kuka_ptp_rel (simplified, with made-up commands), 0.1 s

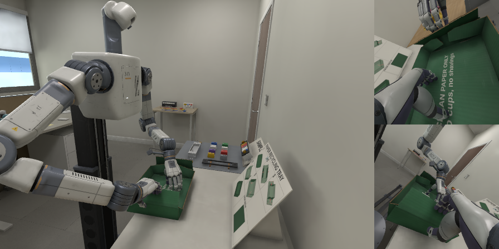R joints -13 61 -35 109 120 -39 -102, 271 -178 91, 5 42 -91, 11 90 42, 47, tips 15 16 124, 21 78 126, 4 78 125, -12 79 122, -27 81 109. L joints -8 25 -44 110 19 -50 -12, 301 28 16, 0 0 -100, -55 84 0, 83, tips 15 1 125, 22 -96 125, 4 -99 124, -13 -97 122, -28 -96 107. Torso joints 864. Base. Camera 558 -808 588, -20 94 -26, 98 21 3

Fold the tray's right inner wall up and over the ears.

R: PTP_REL {A1 0.38, A2 -1.75, A3 -0.66, A4 -1.68, A5 -0.83, A6 -0.26, A7 -0.62}
R: GRIP(47.5)
L: GRIP(82.6)
